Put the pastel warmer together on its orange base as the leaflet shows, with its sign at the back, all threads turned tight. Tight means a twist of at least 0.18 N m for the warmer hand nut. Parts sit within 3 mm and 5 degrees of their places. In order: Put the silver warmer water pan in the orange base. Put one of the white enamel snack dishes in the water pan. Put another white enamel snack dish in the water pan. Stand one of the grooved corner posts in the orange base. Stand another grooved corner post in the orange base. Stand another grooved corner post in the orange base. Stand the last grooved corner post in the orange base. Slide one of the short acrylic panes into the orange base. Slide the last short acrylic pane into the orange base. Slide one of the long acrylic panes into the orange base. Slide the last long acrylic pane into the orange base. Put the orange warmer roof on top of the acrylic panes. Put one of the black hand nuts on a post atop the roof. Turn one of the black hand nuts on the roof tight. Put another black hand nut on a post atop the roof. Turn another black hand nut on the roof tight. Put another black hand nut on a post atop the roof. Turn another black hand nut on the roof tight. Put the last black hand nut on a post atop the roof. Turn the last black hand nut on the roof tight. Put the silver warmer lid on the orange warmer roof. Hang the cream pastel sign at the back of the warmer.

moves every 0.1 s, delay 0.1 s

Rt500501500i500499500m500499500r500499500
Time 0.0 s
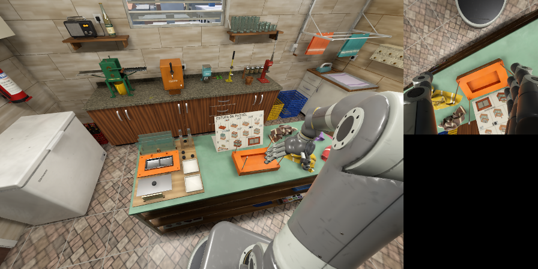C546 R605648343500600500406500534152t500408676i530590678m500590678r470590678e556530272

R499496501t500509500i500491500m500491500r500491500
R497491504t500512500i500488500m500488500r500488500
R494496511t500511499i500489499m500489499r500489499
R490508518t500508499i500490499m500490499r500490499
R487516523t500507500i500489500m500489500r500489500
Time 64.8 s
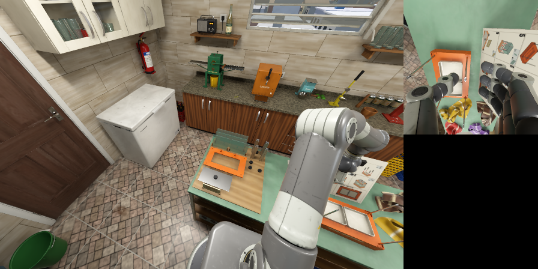C546 R667669339514599496539498592040t500465676i530528677m500528678r470529678e570560312

R463508536499500497500t500514497i500494499m500494499r500493499
R463507537500499497500t500500501i500501500m500500501r500499500e468506513
R462507537500499497500t500505499i500498500m500498500r500497500
R462508536499499497500t500496502i500504501m500504501r500504501
R463508536499499497500
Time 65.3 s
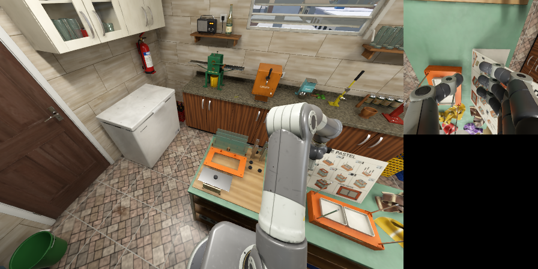C546 R646673359520598495539496592030t500472675i530526677m500525678r470525678e553563319

R463507537500500497500
R463507536500500497500
R463507536499499497500e471517511
R463507536499499496500e471520511
R463508537500499497500e474520510
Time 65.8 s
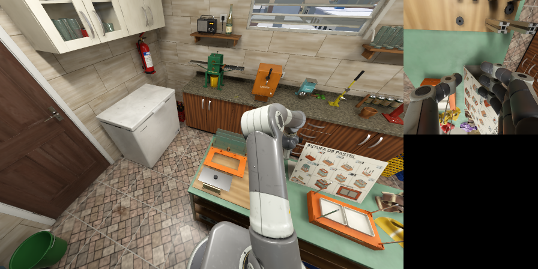C546 R626677379526596494537495593035t500470676i530528678m500528678r470528678e537571324

R463508536500499497500e477520509
R464507536500499497500
R464508535500499497500
R467509532500500497500
R472511526500500498500
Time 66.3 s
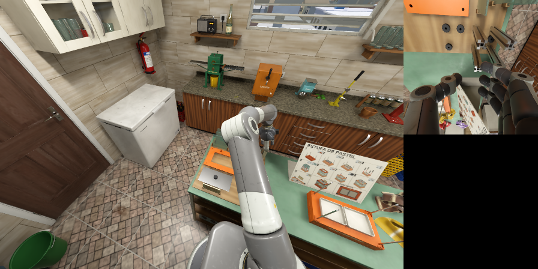C546 R606681399532594494536494593035t500470676i530528678m500528678r470528678e527583329

R483514517500499499500
R493516508500499499500
R498510503
hold
hold
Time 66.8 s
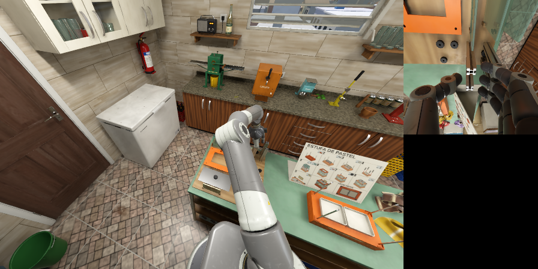C546 R599687405535594494535493593035t500470676i530528678m500528678r470528678e525589331

hold
R500510499
R499519499500501501500
R500520500
R500515500
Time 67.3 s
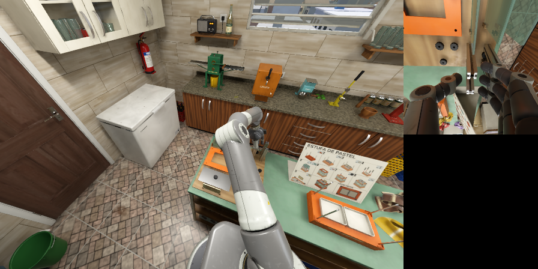C546 R599692405534594493536494593035t500470676i530528678m500528678r470528678e526592332

R500508499
hold
R500500500
Rt500504500i500497500m500496500r500496500
Rt500512500i500489500m500488500r500488500
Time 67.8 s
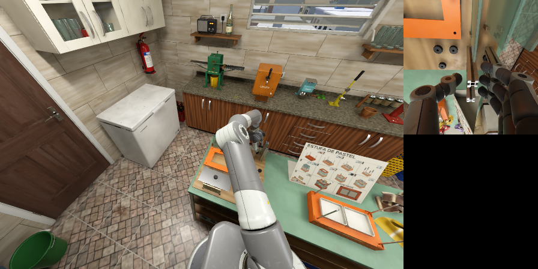C546 R599695405534594493536493593034t500470676i530528678m500528678r470528678e526593332

Ri500489500
Rt500503499i500499500m500498499r500498499
Rt500510496i500496499m500495498r500496498
Rt500519491i500493496m500489495r500492496
Rt500523489i500488496m500486495r500488496
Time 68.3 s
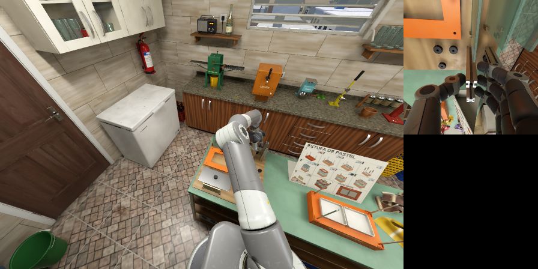C546 R599695405534594494536493593017t500481674i530518677m500522678r470517677e526593332

Rt500521490m500484494
Rt500519492i500493498m500479493r500493498
Rt500516493m500476492
Rt500514494i500498500r500498500
R500497500t500512496i500500501m500477493r500500501e497502500
